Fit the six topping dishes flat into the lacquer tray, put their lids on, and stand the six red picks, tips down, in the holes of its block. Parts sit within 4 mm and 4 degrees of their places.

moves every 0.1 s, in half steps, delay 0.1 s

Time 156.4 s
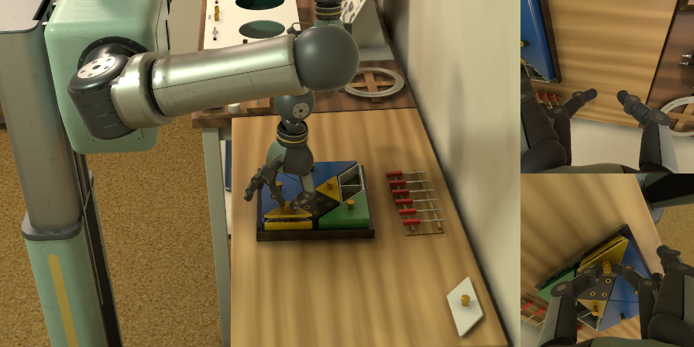C533 R506745585492600502412492547009t500486644i523578645m500512646r477578645e520635520 L535726685500599484502516599029t500524645i523397629m500477646r477403634e472642730

R498516498
R498514496
R498508498
hold
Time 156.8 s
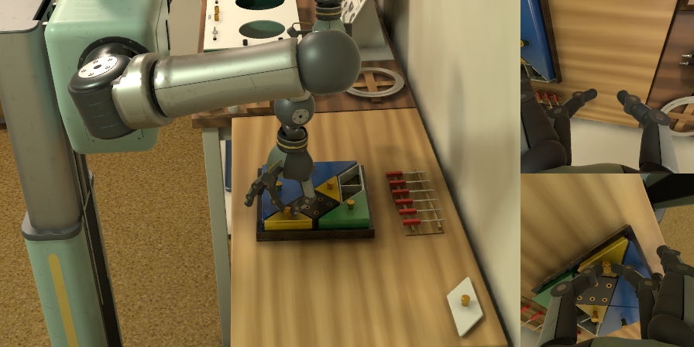C533 R506748585492600502412492547009t500486644i523578645m500512646r477578645e520637521 L535726684500599485502515599029t500524645i523397629m500477646r477403634e472642730

R498500498
R498500498
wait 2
Rt500510496m500484493
R498498498t500499500m500499500
Rm500501500
hold
R498498498t500499500
R498494498i500502499m500501500r500502499
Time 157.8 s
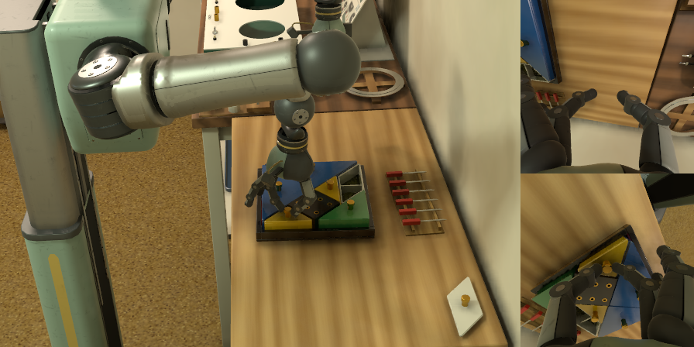C533 R506748585492600502412492547013t500484644i523578645m500514647r477578645e520637520 L535726684500599485502515599029t500524645i523397629m500477646r477403634e472642730

R498478498t500495500i500503499m500505500r500503499
R504462494500502500500t500490500i500514493m500510499r500513493
R521448479500508500500t500488500i500517491m500512500r500516490e484462469
R540446464500516500500t500490500i500516490m500510500r500517489e479462451
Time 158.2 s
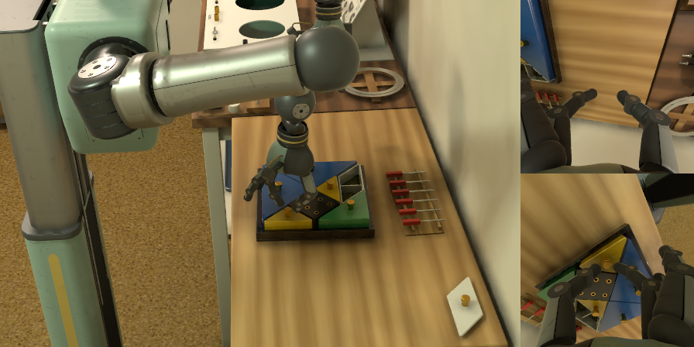C533 R507742584492600502413492548025t500478644i523586641m500520646r477585642e518632517 L535726684500599484502516599029t500524645i523397629m500477646r477403634e472642730

R563462447502526498500i500511492r500512491e476476437
R580484432502532498500r500508494
R588494425500536498500r500504497
R590498425500536500500i500504497
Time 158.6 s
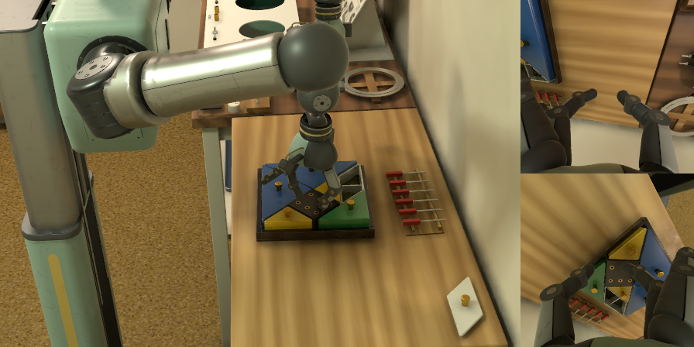C533 R522735572494600505424492565040t500470644i523599632m500528646r477599632e513629502 L535726684500599485502515599029t500524645i523397629m500477646r477403634e472642730

R592498425500536500500r500503497
R590498425500536498500e484508465
R590498425502536498500i500502498r500503497e487506473
R590498425502536498500
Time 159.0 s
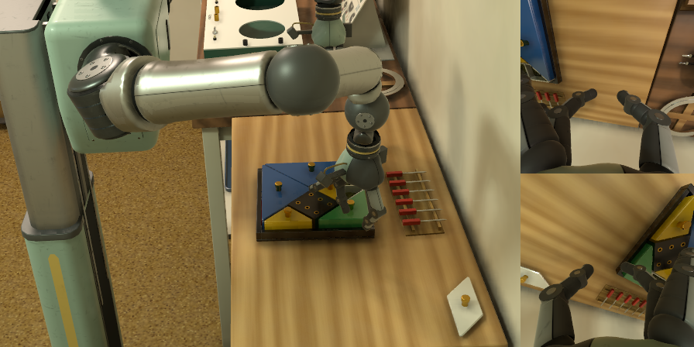C533 R542735556495600507445492583041t500470644i523601631m500528646r477600632e509631493 L535726684500599485502515599029t500524645i523397629m500477646r477403634e471642730

R590498425502536498500
R590500425502536500500i500503497
R588498427502536500500
R588500427502536500500
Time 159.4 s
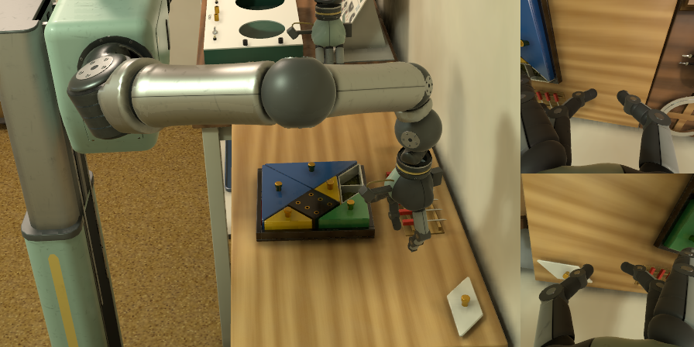C533 R563735540497599510470490595041t500470644i523600631m500528646r477600632e509635492 L535726684500599485502515599029t500524645i523397629m500477646r477403634e472642730

R584504431502532500500
R571514442500528500500
R550530459500520498500
R525544475500512498500
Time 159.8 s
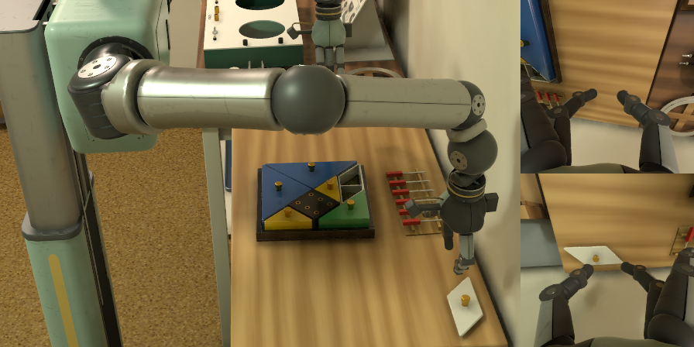C533 R581738527499599512493488599041t500470644i523600631m500528646r477600632e513641497 L535726684500599485502515599029t500524645i523397629m500477646r477403634e471642730

R509548486
R502544496
R498530500
R498514500
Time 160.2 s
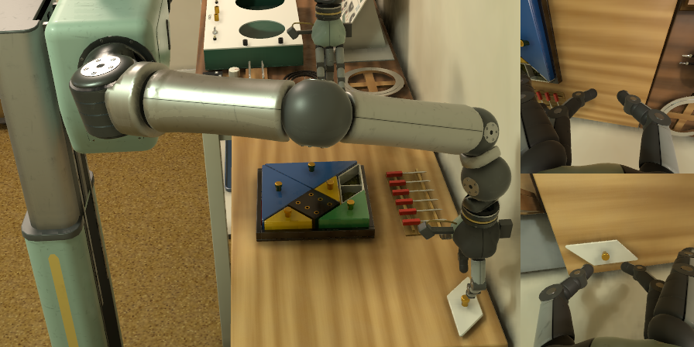C533 R583748524499599512496488599041t500470644i523600631m500528646r477600632e515647499 L535726684500599485502515599029t500524645i523397629m500477646r477403634e471642730

hold
hold
R496498500
hold
hold
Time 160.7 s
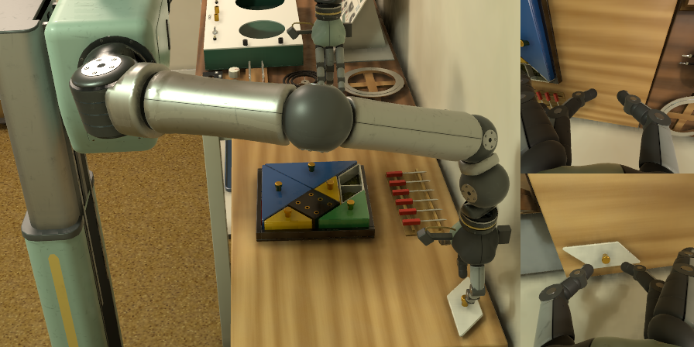C533 R583749525500599512496488599041t500470644i523600631m500528646r477600632e515647498 L535726684500599485502515599029t500524645i523397629m500477646r477403634e471642730

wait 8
R498502502t500502500i500502498m500497500r500503497
R498506502t500504500m500495500
R498516502
R498522500502500500500t500504500m500496500r500503497
R498526500t500504500m500496500
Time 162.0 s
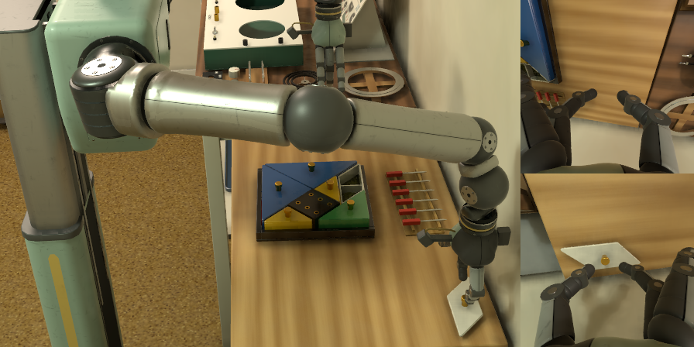C533 R583752525500599512496488599034t500473644i523600632m500524646r477600632e516649499 L535726684500599485502515599029t500524645i523397629m500477646r477403634e471642730

R498526500t500504500m500496500
R498520498m500496500
R498512498t500504500m500496500
Rm500496500
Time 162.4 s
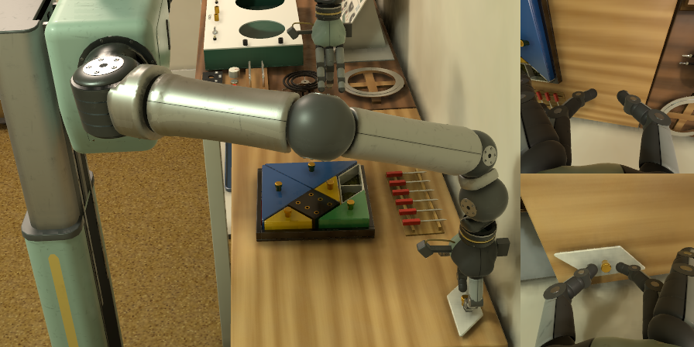C533 R583757525500599513496487599025t500477644i523600632m500520646r477599632e516653500 L535726684500599485502515599029t500524645i523397629m500477646r477403634e471642730

Rt500504500m500496500
Rm500496500
Rt500503500m500496500
Rt500503500m500496500
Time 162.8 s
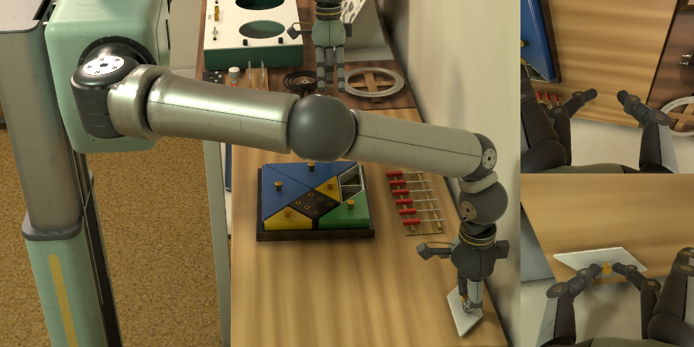C533 R583757525500599513496487599017t500481644i523600632m500515646r477599632e516653500 L535726684500599485502515599029t500524645i523397629m500477646r477403634e471642730

Rt500503500m500496500
Rt500503501m500501500
Rt500503499m500494497r500503497
R496496500t500510496i500500499m500482492r500501499
R496490500t500517492i500497503m500471485r500497502
R498470500t500518491i500494504m500471484r500495504
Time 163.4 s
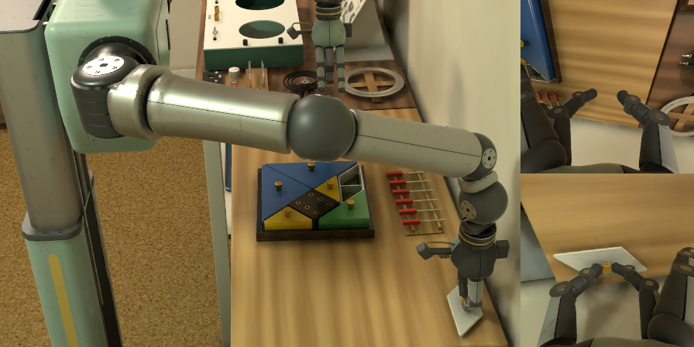C533 R583757525500599512496488599011t500484644i523598633m500512646r477598633e516652500 L535726684500599485502515599029t500524645i523397629m500477646r477403634e471642730

R496450500t500520491i500494504m500471484r500495504
R492432508i500494504r500497502
R485428521i500493504r500498502
R475442549500502500500i500493504r500498501
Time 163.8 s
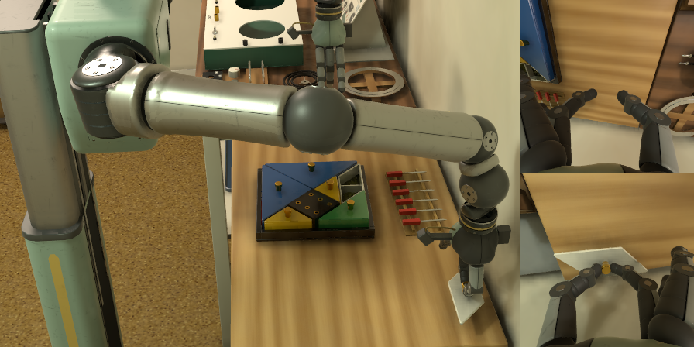C533 R583745527500599512496488599009t500484644i523591638m500511646r477591639e514645497 L535726684500599485502515599029t500524645i523397629m500477646r477403634e471642730

R462462574i500493504r500498501
R453482594i500493504
R450492601i500493504
R448498605500502502500e514496533
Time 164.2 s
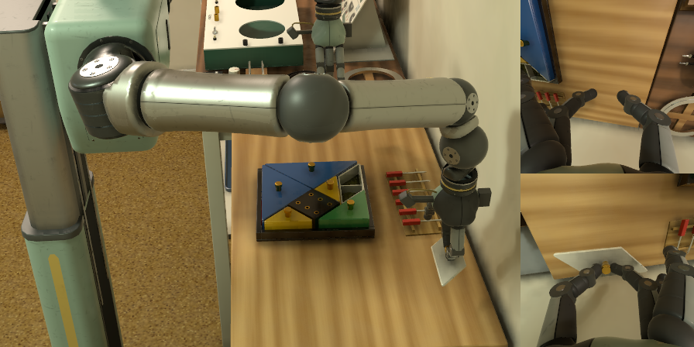C533 R574739544500599512497488599009t500484644i523582643m500511646r477585643e514642498 L535726684500599485502515599029t500524645i523397629m500477646r477403634e471642730

R446498607
R446498609
R446498605
R446498603502502500500
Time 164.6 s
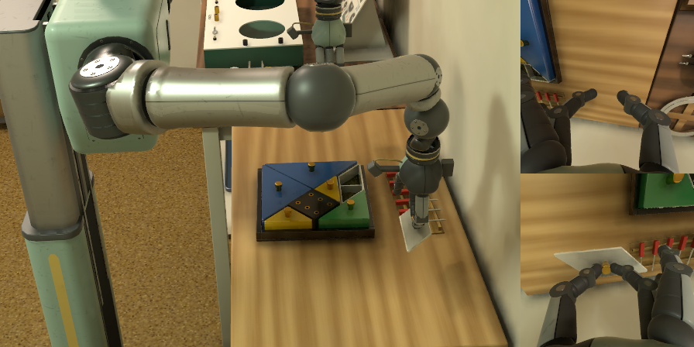C533 R563739568500599512498488599009t500484644i523579645m500511646r477584643e518642507 L535726684500599485502515599029t500524645i523397629m500477646r477403634e471642730

R446498603e519506561
R446498605e518504569
R448496605e516504573
R448498603e514510579
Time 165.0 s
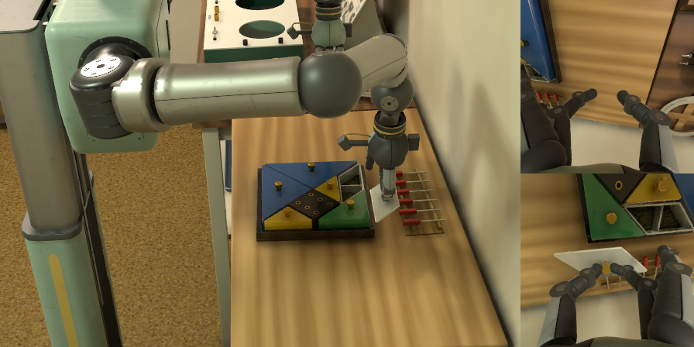C533 R552739591500599512499488599009t500484644i523579645m500511646r477584643e521643521 L535726684500599485502515599029t500524645i523397629m500477646r477403634e471642730

R448502601502502500500e510508581
R455510586e506514572
R467518560
R480520533
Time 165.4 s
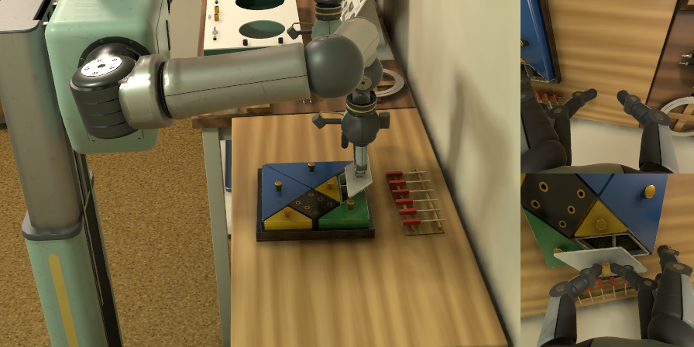C533 R542741611500599512500488599009t500484644i523579645m500511646r477584643e523646536 L535726685500599484502516599029t500524645i523397629m500477646r477403634e472642730

R491516512
R496508502500500500500
hold
hold
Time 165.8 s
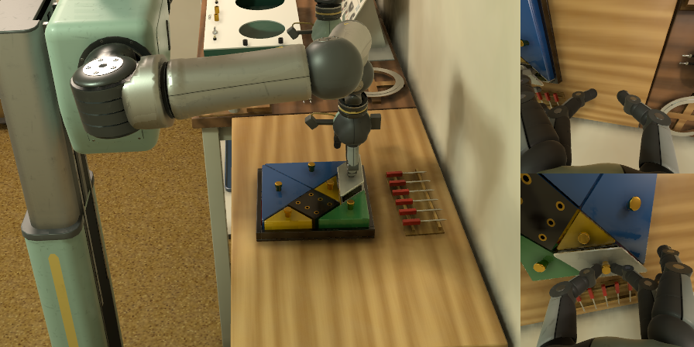C533 R540744615500599512500488599009t500484644i523579645m500511646r477584643e523647538 L535726684500599485502515599029t500524645i523397629m500477646r477403634e472642730

Rm500472485
hold
hold
hold
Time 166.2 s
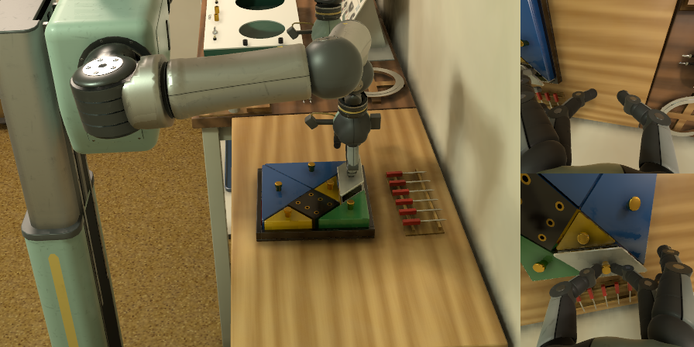C533 R540744615500599512500488599009t500484644i523579645m500511646r477584643e523647538 L535726684500599485502515599029t500524645i523397629m500477646r477403634e472642730

hold
R498498498498500500500
R498498496
R498500496496498500500
R500504496494498500500
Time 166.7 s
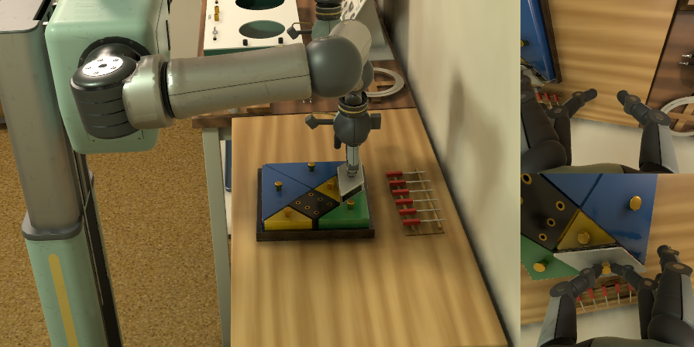C533 R540744614500599511500489599009t500484644i523579645m500511646r477584643e523647539 L535726684500599485502515599029t500524645i523397629m500477646r477403634e472642730

R498508498
R498514498
R498516498
R498514498
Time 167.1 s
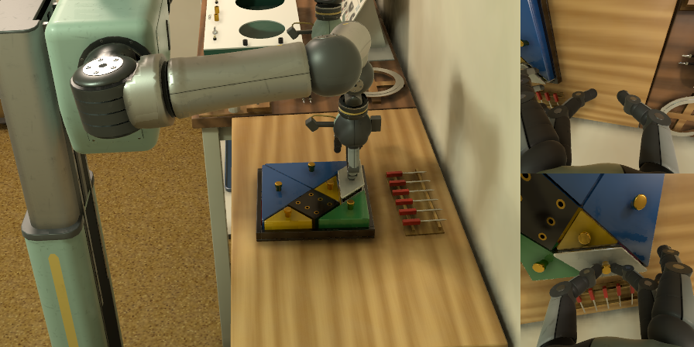C533 R541747614500600509499491600009t500484644i523579645m500511646r477584643e523649541 L535726685500599485502515599029t500524645i523397629m500477646r477403634e472642730

R496508498
R496504498
hold
hold
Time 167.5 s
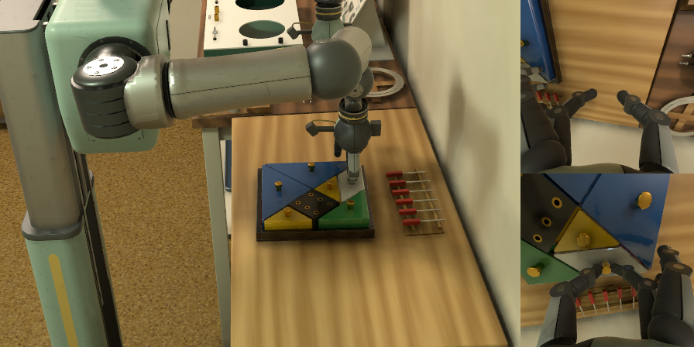C533 R540748614500600509499491600009t500484644i523579645m500511646r477584643e523650541 L535726684500599485502515599029t500524645i523397629m500477646r477403634e472642730

hold
Rt500510496m500485494r500502499 L498498498500504498500t500499500m500502500
R498498498t500499500m500499500r500501500 L498498498502512496500t500496499i500503502m500507498r500496497
Rm500501500 L498498498503528490500t500499500i500501500m500502500r500495495
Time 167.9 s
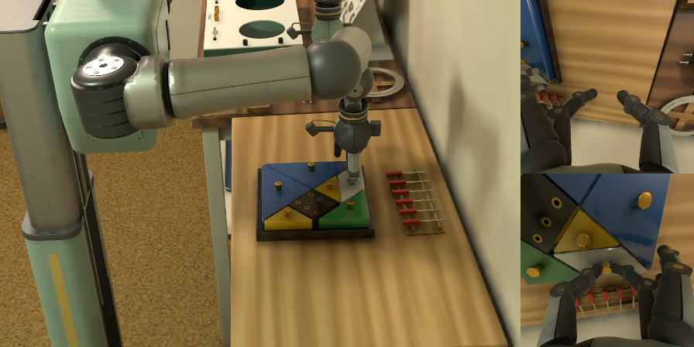C533 R540748614500600509499491600011t500483644i523579645m500512646r477585643e523650541 L535726685500599485506515599026t500523644i523398630m500479646r477402633e471642730

L496498496505544484500t500501501i500499499m500499501r500496496
R498498498t500500499r500499500 L496496496507556480500r500497497
R498492498t500499500i500502499m500501500r500501500 L496496498511564479500i500499500e490494503
R498472498t500495500i500506497m500506500r500503498 L496498498513568479500m500499500
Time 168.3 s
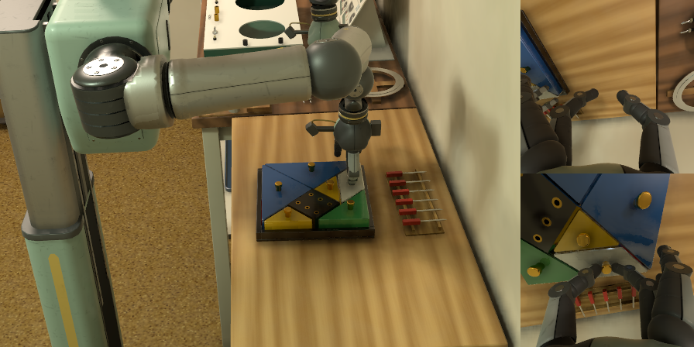C533 R540748614500600509499491600014t500482644i523579645m500514646r477584643e523649541 L535726684508599489546506589028t500524645i523397629m500479647r477398629e468642732

R498450496t500490501i500513492m500510500r500511493 L496498496513568481500
R496434494t500493500i500517489m500508500r500512492 L496498496515566483500
R497424490t500497500r500510493 L496498492517568481500
R496430472i500511492r500506495e491446473 L503498474519566481500
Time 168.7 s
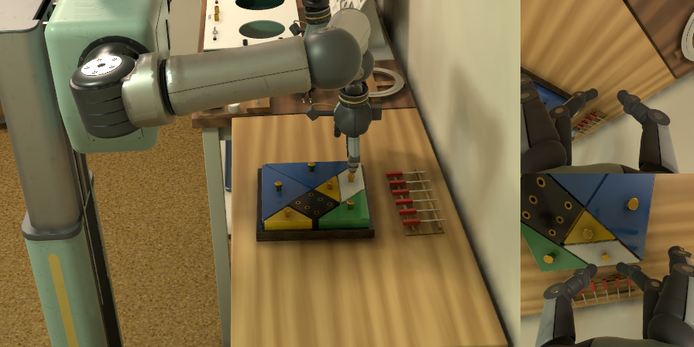C533 R540735614500600509499491600030t500475645i523595635m500522646r477595635e522642538 L535726684518598493584488553029t500524645i523398630m500478647r477398629e466643733

R495442450i500507494r500505496e488438455 L511498451519566483500e533484482
R496462424i500505496e488456433 L521498417523568485500e566470466
R495486406e489482417 L528498395525566485500e591466443
R494498397500500500500r500504496e485496411 L533500384525564487500e602466428
